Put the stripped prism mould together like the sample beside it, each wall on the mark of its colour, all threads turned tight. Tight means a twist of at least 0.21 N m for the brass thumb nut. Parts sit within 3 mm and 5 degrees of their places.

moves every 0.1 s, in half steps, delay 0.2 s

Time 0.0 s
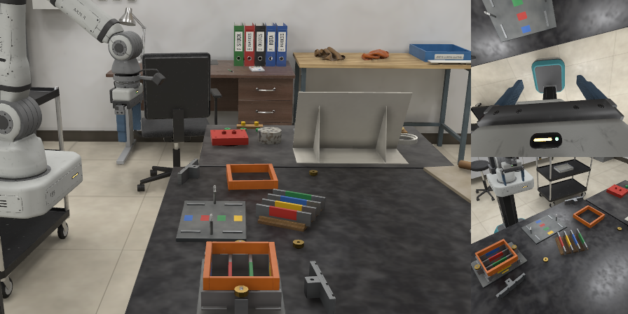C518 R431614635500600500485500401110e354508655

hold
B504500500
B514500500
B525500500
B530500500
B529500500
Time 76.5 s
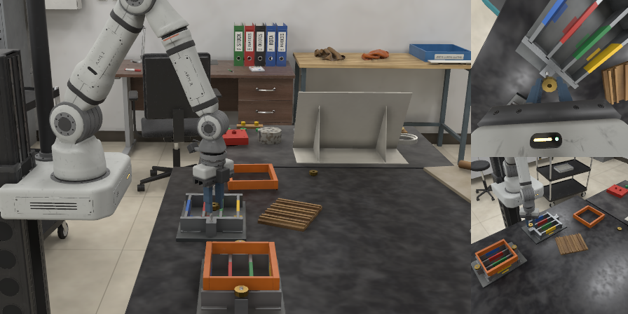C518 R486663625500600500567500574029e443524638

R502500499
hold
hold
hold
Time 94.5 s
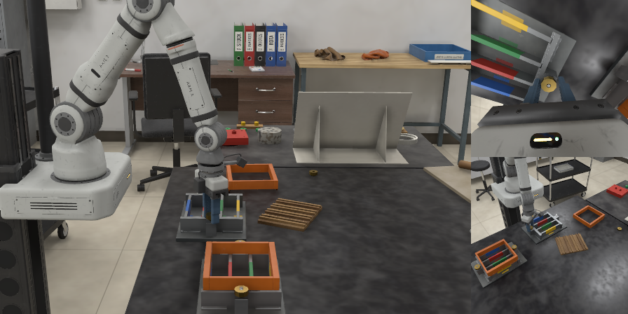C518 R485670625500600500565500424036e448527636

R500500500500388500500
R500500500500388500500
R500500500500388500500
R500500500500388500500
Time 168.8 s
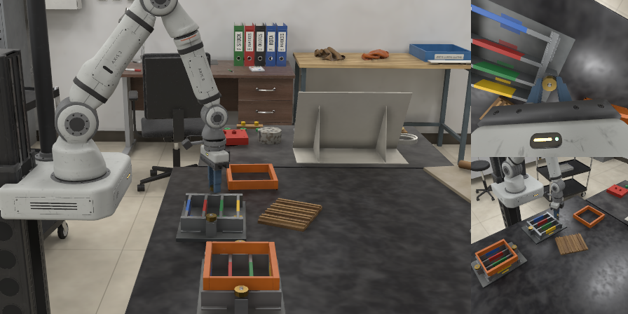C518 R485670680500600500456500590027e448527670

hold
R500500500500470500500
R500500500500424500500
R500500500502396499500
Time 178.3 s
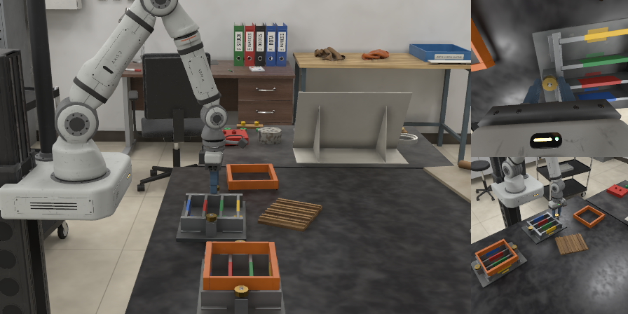C518 R485670681500600500516500401036e448527670

R500498500500386500500
R500500500500386500500
R500500500500386500500
R500500500500386500500
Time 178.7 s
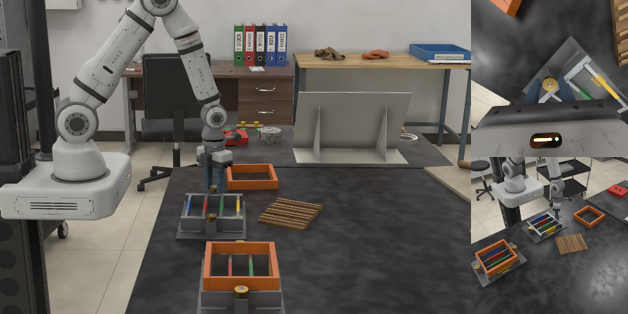C518 R485670681500600500579500439036e448527670

R500500500500386500500
R500500500500400500500
R500500500500444500500
R500498500502482499500
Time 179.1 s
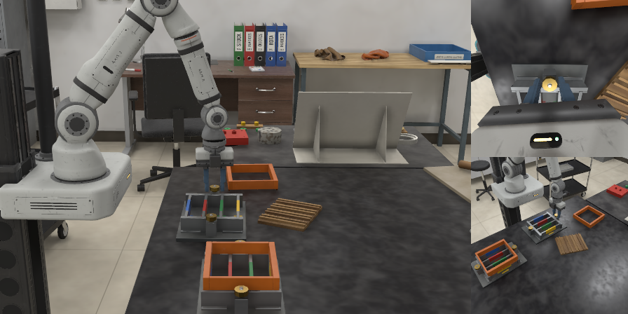C518 R485670681500600500596500529036e448527670

hold
hold
R500500500500500500464
hold
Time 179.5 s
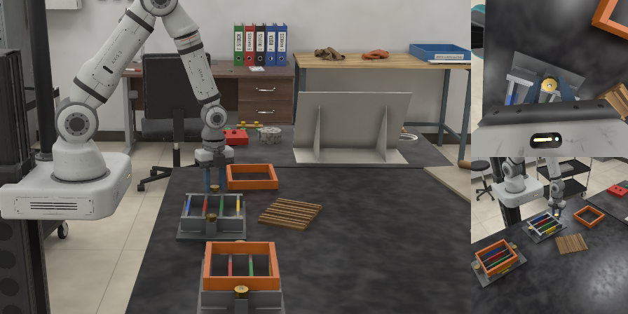C518 R485670681500600501590500544036e448527670

hold
hold
hold
hold
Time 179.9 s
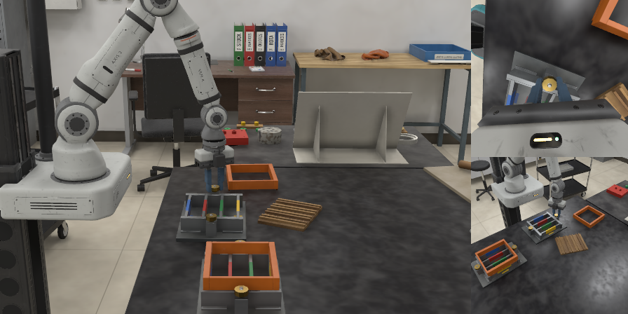C518 R485670681500600501590500544027e448527670

R500500500500514500500
R500500500500550500500
R500500500500584500500
R500500500498604501500
R500500500498614501500
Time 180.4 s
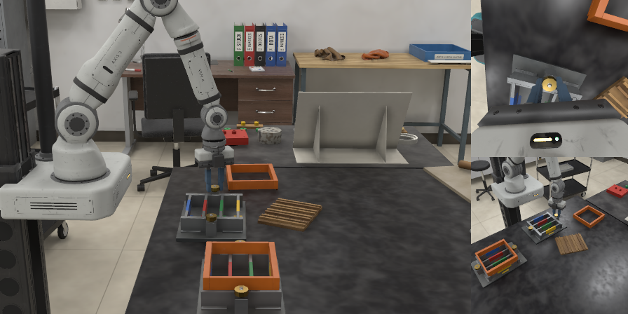C518 R485670681500600501598500520027e448527670

R497500500500618500500
R497500500500618500500
R497500500500618500500
R497500500500618500500
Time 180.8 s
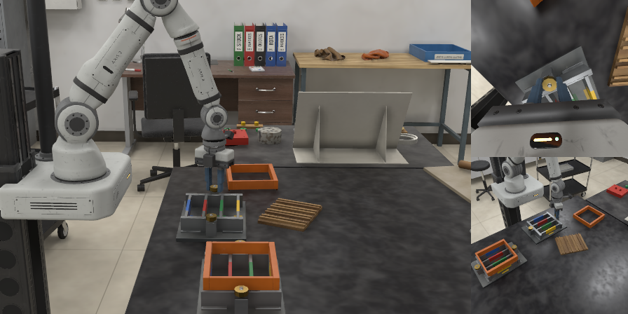C518 R485670681500600500586500449027e448527670

R497500500501620502500
R497500500501620502500
R498500501501618502500
R497500502501618502500
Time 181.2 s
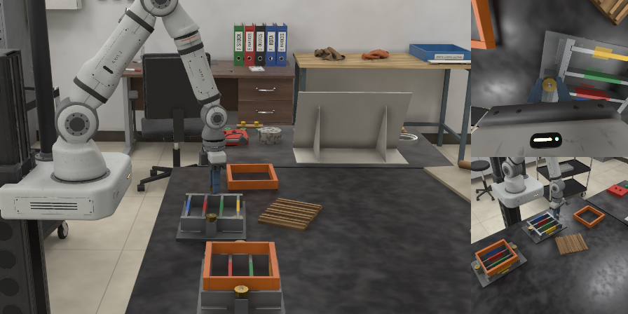C518 R485670680500600500515500401027e448527670

R497500502500618500500
R497500502500618500500
R497500502500616500500
R497500502500608500500
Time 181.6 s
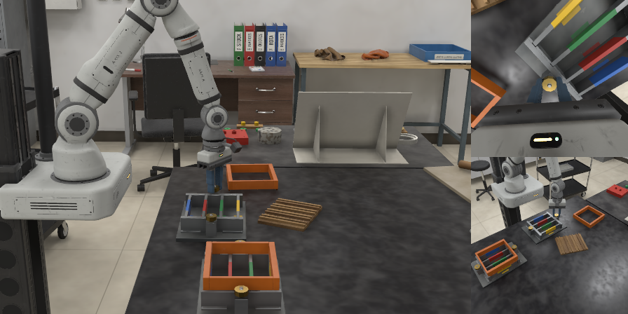C518 R485670680500600500425500434027e448527670

R497500502502594499500
R500500503502576499500
R500500503500556500500
R500500503500540500500
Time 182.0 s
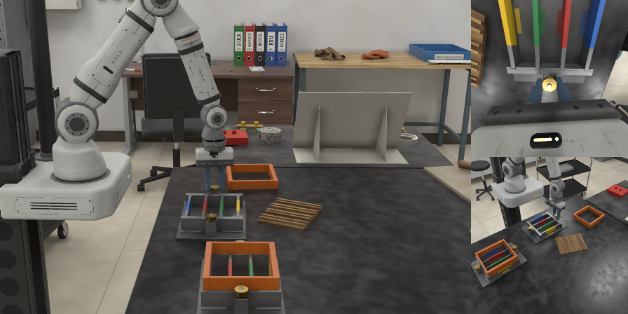C518 R485670680500600500400500503027e448527670

R500500503500522500500
hold
R500500500500498500500
hold
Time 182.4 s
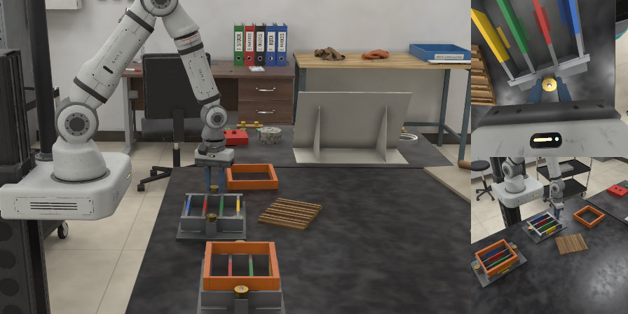C518 R485670680500600499403500526027e448527670

hold
hold
hold
R498500501500506500500
R498500501500514500500
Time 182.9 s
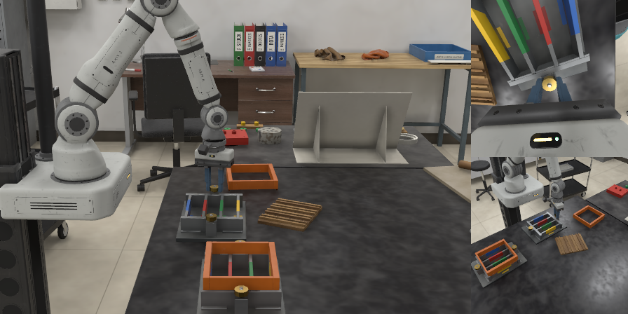C518 R485670680500600499403500525027e448527670

R498500501503526500500
R498500501503534500500
R498500501500524500500
hold
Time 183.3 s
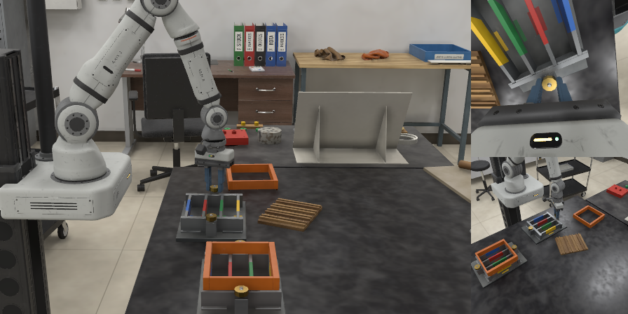C518 R485670681500600501408500539028e448527670

hold
R497500500500504500500
hold
hold
R497500500500502500510
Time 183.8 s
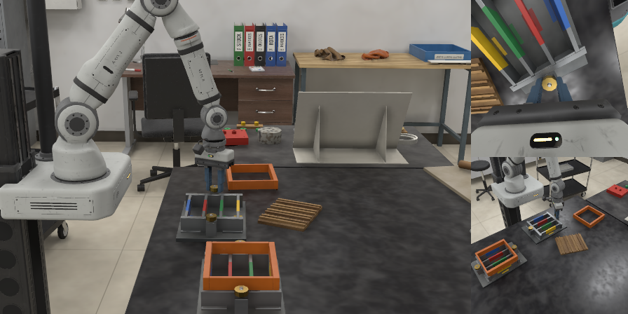C518 R485670681500600500409500542028e448527670

hold
hold
hold
hold
hold
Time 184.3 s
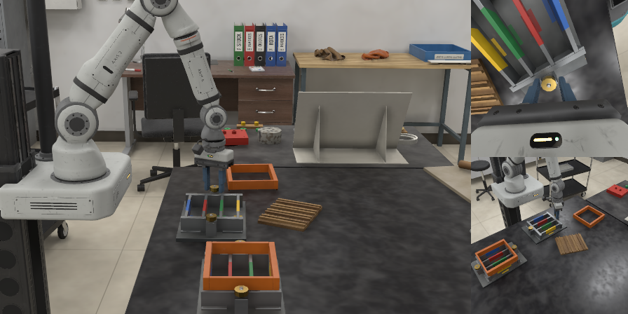C518 R485670681500600500410500543038e448527670

R503476510
R506454528
R514450560500490500500
R521464592500480503500
R528484610500472503500
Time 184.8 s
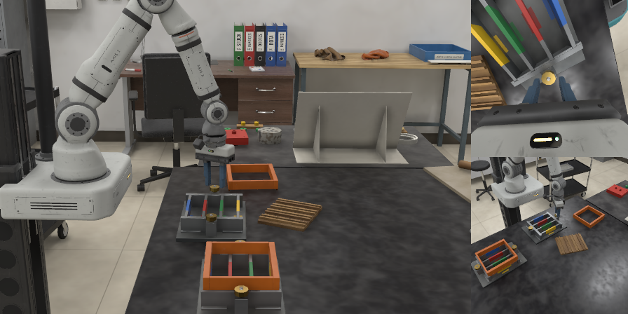C518 R486665683501600500410500543038e444525670

R528500615500466500500
R527510616502460499500
R526516614501460502500
R525522604501466502500
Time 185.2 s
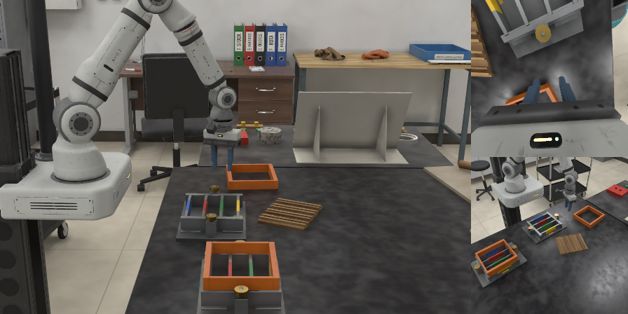C518 R492661708500600499402500520038e444529684

R523526591502472499500
R514528567502482499500
R508528542
R505518519502498499500
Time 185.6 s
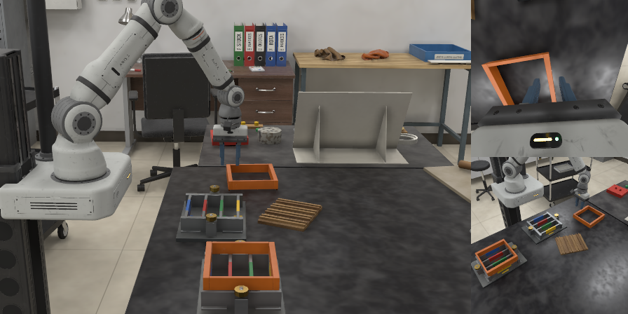C518 R497666730500600499400500496038e449538696

hold
hold
hold
hold
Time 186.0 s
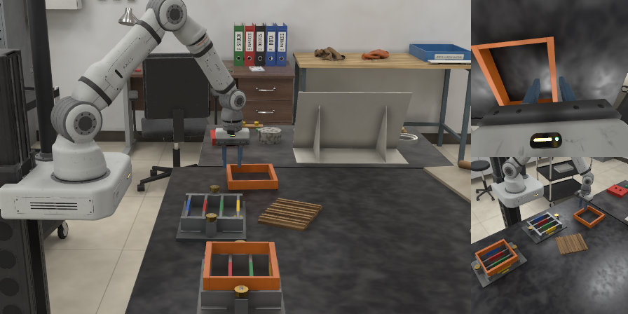C518 R498669734500600500400500494038e450540698

hold
R492512503
R486526508
R488538507498498501500
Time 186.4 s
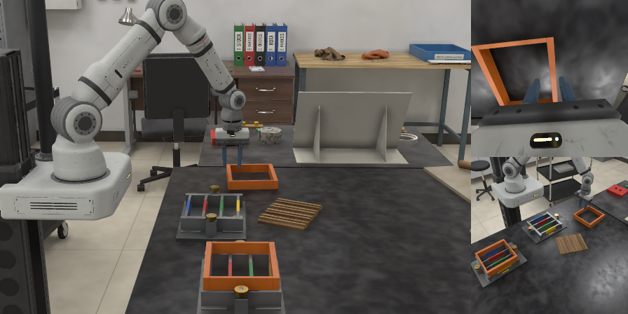C518 R497670734500600500400500495038e450540698

R494542502
R498540501
R498534501
R498520501
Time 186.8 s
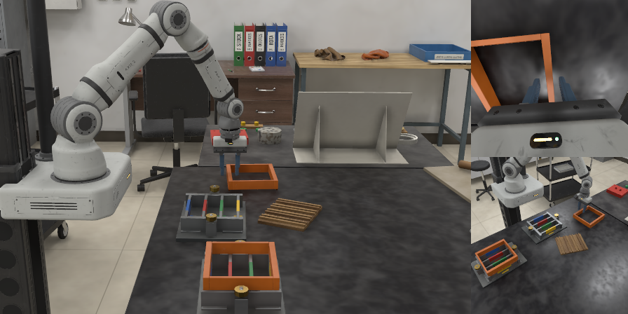C518 R496679735499600499400499494038e453545702

hold
hold
hold
R500500500502500499462
hold
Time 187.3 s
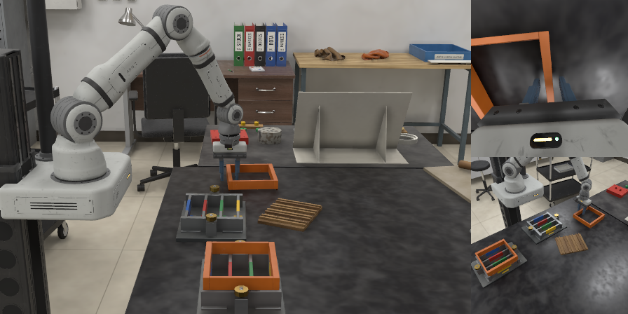C518 R495681735499600499400499494038e454547703

hold
hold
hold
hold
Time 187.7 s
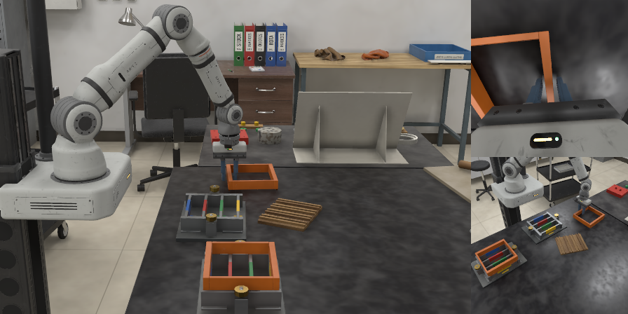C518 R495681735500600500400500494020e454547702

hold
hold
R500484497
R499456496
R498428484
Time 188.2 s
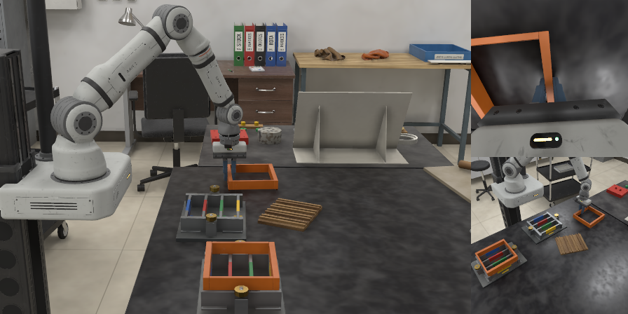C518 R495681735500600500400500494013e454547702

R489408463500500497500
R480414442
R474432424500502497500
R468454411
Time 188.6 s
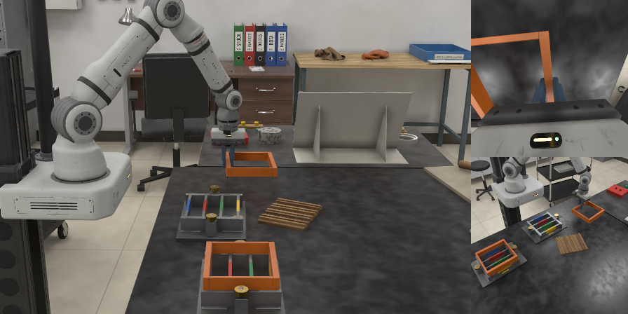C518 R493664728499600500400499494013e446534693

R468472403499502498500
R468484401499502498500
R465490400499504496500
R464492399
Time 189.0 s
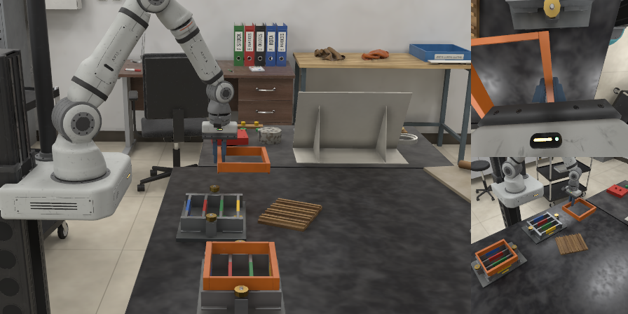C518 R487658710498600500400498495013e440526683

R464494399
R467494399499502498500
R467494399
R464496399499502496500
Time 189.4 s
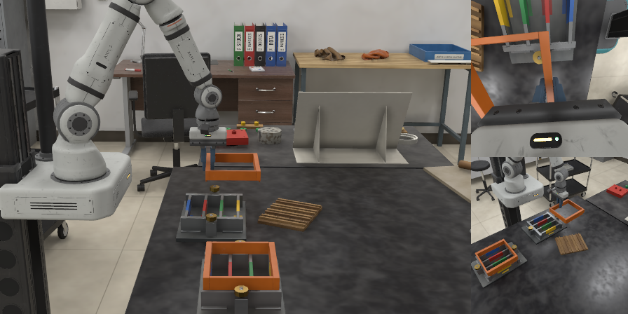C518 R479657688499600500400499497013e435520672

R464500399499502496500
R467508402
R470522409499502498500
R476532427
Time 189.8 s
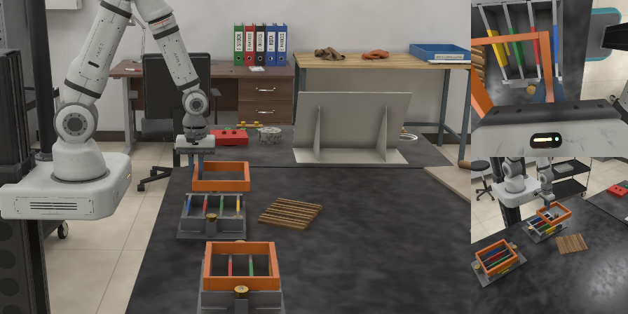C518 R471657667500600501400500499013e430516661

R486538455498502497500
R494530479
R499512493
hold
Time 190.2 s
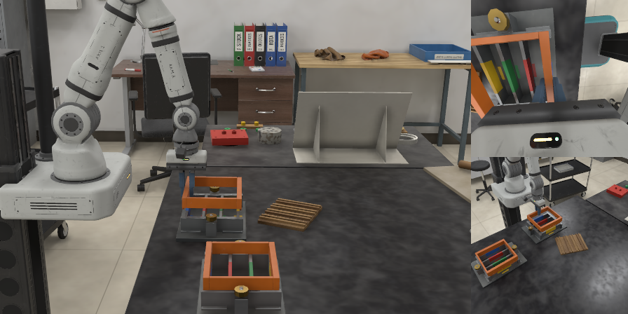C518 R466665653499600500400499500013e435518654

R500496500
hold
R501498502501500494500
hold
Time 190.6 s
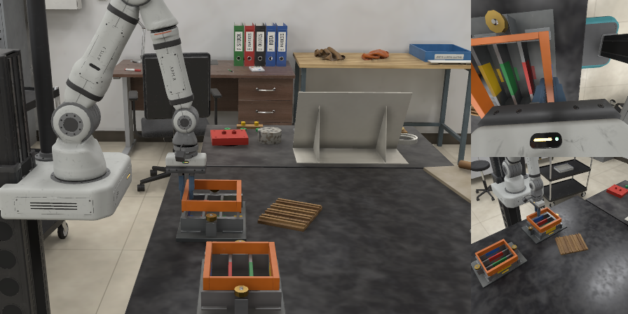C518 R466666653499600500400499500013e438519653

R500500500
R503506500
R503508500
R500506500
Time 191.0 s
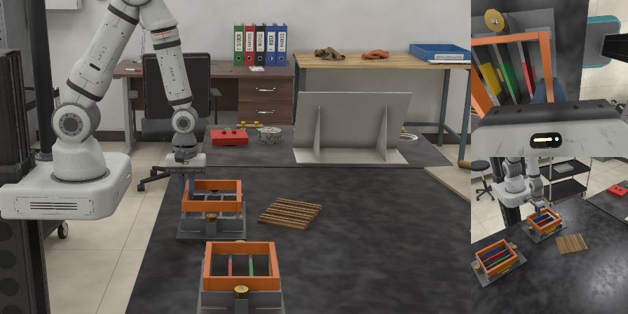C518 R466667653501600500400501500013e438519653

R500506500
R500508500
R500508500
R500508500502500499500
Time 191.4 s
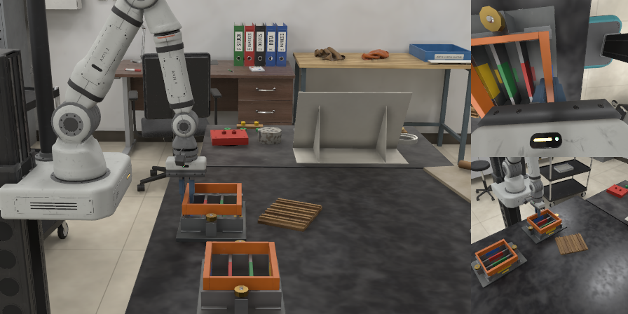C518 R467669653501600499400501500013e441521653

R500494497500500497500
hold
hold
hold
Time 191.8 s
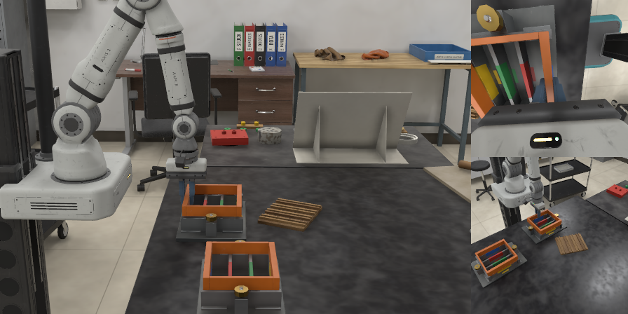C518 R467669653500600500400500500013e441521653

hold
hold
R502484499
R502474499
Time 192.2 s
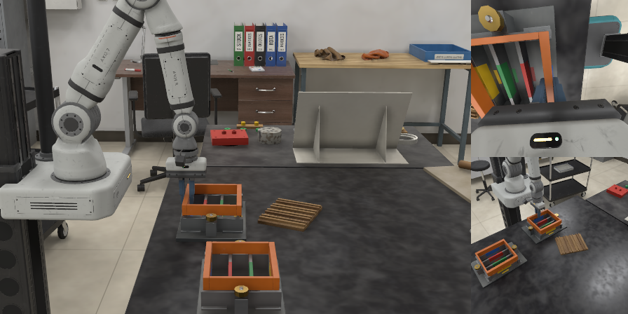C518 R467669653500600500400500500013e441521653

R500478500
R500488500502500496500
hold
hold
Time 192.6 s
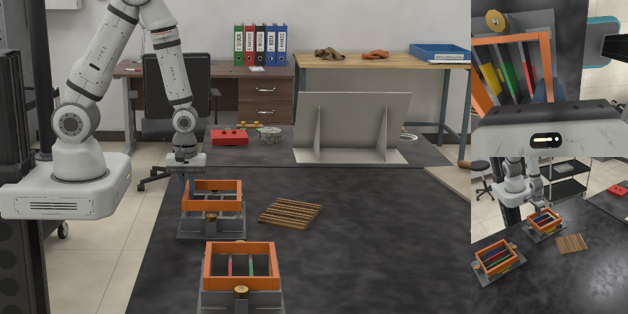C518 R466666653501600500400501500013e438519653

R500498500
R500500500
R502502499503500498500
R502504499
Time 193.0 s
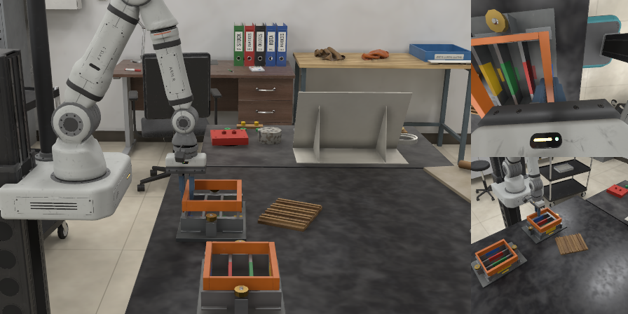C518 R467666653501600500400501500013e438519653

R500508500
R500508500
R500506500
R500506500
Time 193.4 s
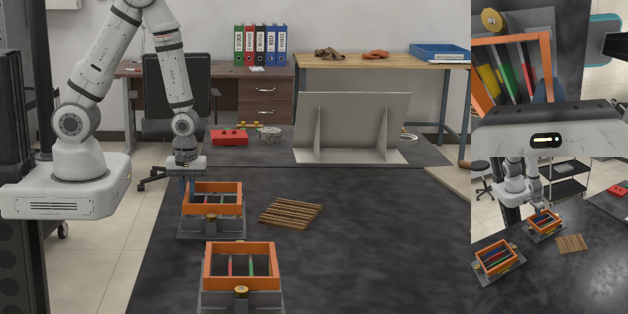C518 R467669653501600502400501500013e440521652

R500508503502500499500
R500496500500500497500
hold
R501496502
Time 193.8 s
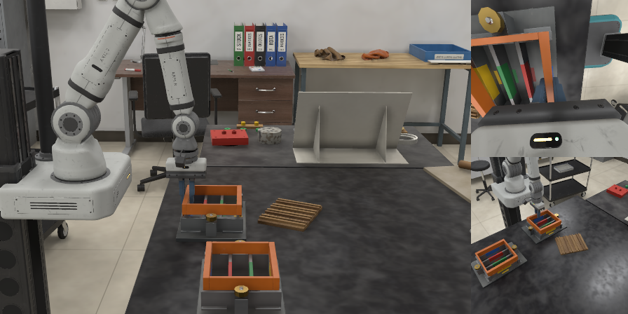C518 R467669653500600501400500500013e442522653

hold
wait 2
R500494500
R500482500502500496500
R500472500
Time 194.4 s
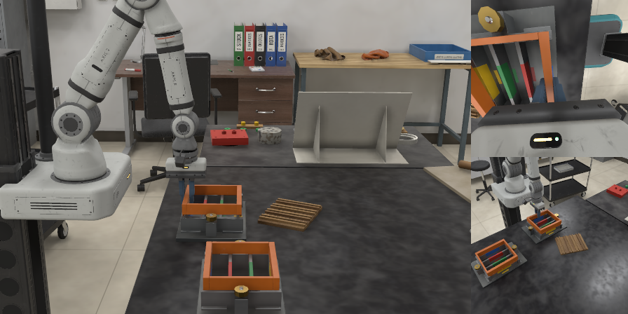C518 R467669653501600501400501500013e442521653

R500478500
hold
hold
hold
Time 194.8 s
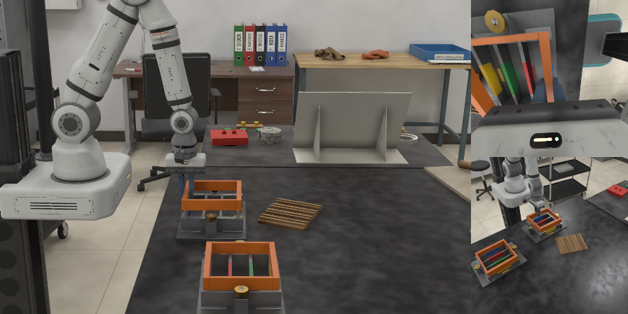C518 R466666653501600502400501500013e437519652

hold
R501496502504500499500
R501496502509500498500
R502500499
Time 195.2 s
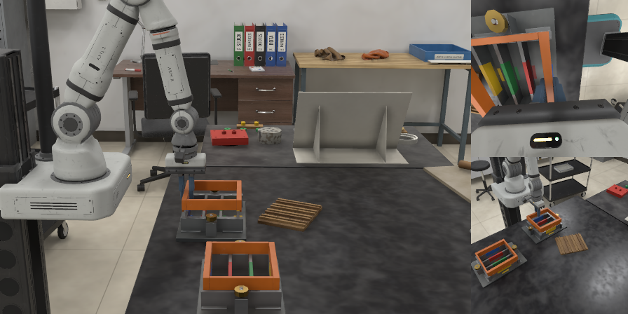C518 R466666653501600502400501500013e438519652

R500504500
R501508502
R501508502
R502506499
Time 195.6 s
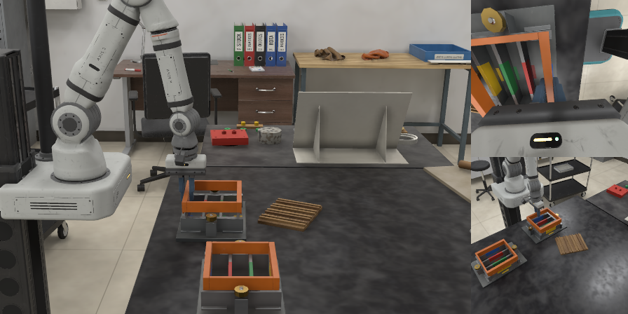C518 R467667653500600506400500500013e440520651

R499506498
R500494500
hold
hold
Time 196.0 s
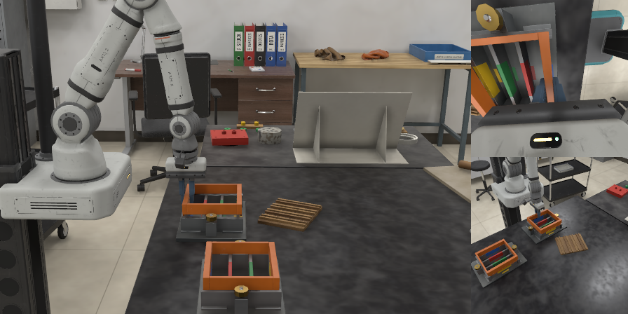C518 R467669653501600505400501500013e442521651

hold
hold
hold
R500486500
